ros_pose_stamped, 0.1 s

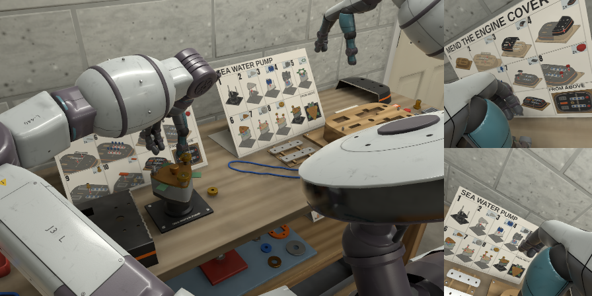R 752 -379 344, 0 0 -100, 100 0 0, 119, tips 21 -12 152, 30 128 154, 6 128 154. L 755 124 145, -7 -3 -100, -78 -62 8, 50, tips 21 -28 152, 34 -98 155, 9 -99 155. Camera -56 305 632, 80 -33 -51, -39 -92 -2
right_pose: {position: {x: 0.7518, y: -0.3791, z: 0.3438}, orientation: {x: 0.706, y: 0.708, z: 0.000, w: 0.001}}
right_gripper: {position: 0.1190}
right_thumb: {thumb_x: 0.0214, thumb_y: -0.0120, thumb_z: 0.1522}
right_index: {index_x: 0.0303, index_y: 0.1282, index_z: 0.1541}
right_middle: {middle_x: 0.0058, middle_y: 0.1283, middle_z: 0.1543}
left_pose: {position: {x: 0.7555, y: 0.1242, z: 0.1448}, orientation: {x: 0.900, y: -0.434, z: -0.024, w: 0.030}}
left_gripper: {position: 0.0498}
left_thumb: {thumb_x: 0.0207, thumb_y: -0.0281, thumb_z: 0.1521}
left_index: {index_x: 0.0336, index_y: -0.0982, index_z: 0.1546}
left_middle: {middle_x: 0.0091, middle_y: -0.0985, middle_z: 0.1545}

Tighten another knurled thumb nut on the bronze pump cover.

right_pose: {position: {x: 0.7511, y: -0.3797, z: 0.3440}, orientation: {x: 0.706, y: 0.708, z: 0.001, w: 0.001}}
right_thumb: {thumb_x: 0.0216, thumb_y: -0.0122, thumb_z: 0.1519}
right_index: {index_x: 0.0303, index_y: 0.1275, index_z: 0.1547}
right_middle: {middle_x: 0.0059, middle_y: 0.1281, middle_z: 0.1543}
left_pose: {position: {x: 0.7451, y: 0.1069, z: 0.1438}, orientation: {x: 0.900, y: -0.434, z: -0.023, w: 0.029}}
left_gripper: {position: 0.0585}
left_thumb: {thumb_x: 0.0247, thumb_y: -0.0191, thumb_z: 0.1531}
left_index: {index_x: 0.0341, index_y: -0.0977, index_z: 0.1547}
left_middle: {middle_x: 0.0091, middle_y: -0.0986, middle_z: 0.1545}
